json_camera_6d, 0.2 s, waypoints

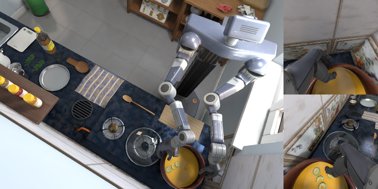R 138 382 1089, 5 84 54, -90 -20 39, 35, tips 15 22 124, 22 72 125, 4 72 126, -12 72 122, -27 74 109. L 370 477 1070, -56 60 56, -82 -48 -31, 35, tips 15 -22 124, 21 -71 126, 4 -71 125, -13 -72 122, -27 -74 109. Base. Camera 1386, 7 -35 -93
{"right": {"position": [0.138, 0.382, 1.089], "rotation": [-0.438, 0.507, -0.743, -0.898, -0.201, 0.392], "gripper": 0.035, "thumb": [0.015, 0.022, 0.124], "index": [0.022, 0.072, 0.125], "middle": [0.004, 0.072, 0.126], "ring": [-0.012, 0.072, 0.122], "little": [-0.027, 0.074, 0.109]}, "left": {"position": [0.370, 0.477, 1.070], "rotation": [-0.081, 0.639, -0.765, -0.822, -0.477, -0.312], "gripper": 0.035, "thumb": [0.015, -0.022, 0.124], "index": [0.021, -0.071, 0.126], "middle": [0.004, -0.071, 0.125], "ring": [-0.013, -0.072, 0.122], "little": [-0.027, -0.074, 0.109]}, "base": [0.000, 0.000, 0.000]}

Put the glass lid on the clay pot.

{"right": {"position": [0.136, 0.371, 1.063], "rotation": [-0.455, 0.495, -0.740, -0.888, -0.194, 0.416], "gripper": 0.036, "thumb": [0.015, 0.022, 0.124], "index": [0.022, 0.072, 0.126], "middle": [0.004, 0.072, 0.126], "ring": [-0.012, 0.072, 0.122], "little": [-0.027, 0.074, 0.109]}, "left": {"position": [0.372, 0.467, 1.046], "rotation": [-0.082, 0.640, -0.764, -0.821, -0.478, -0.313], "gripper": 0.036, "thumb": [0.015, -0.022, 0.124], "index": [0.022, -0.072, 0.125], "middle": [0.004, -0.072, 0.125], "ring": [-0.013, -0.072, 0.121], "little": [-0.028, -0.074, 0.109]}, "base": [0.000, 0.000, 0.000]}
